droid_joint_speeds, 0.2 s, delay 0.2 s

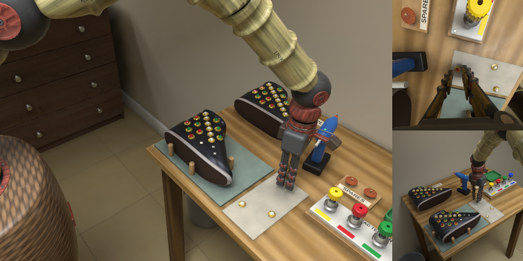R joints 13 57 9 72 0 42 -129, 737 -159 38, 0 0 -100, -90 -44 0, 24. Torso joints 265. Camera 226 -577 694, 38 68 -63, 88 -48 0

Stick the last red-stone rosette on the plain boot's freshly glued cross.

[0.00, 0.02, 0.01, 0.00, 0.00, -0.03, 0.00, 0.82, 0.000]
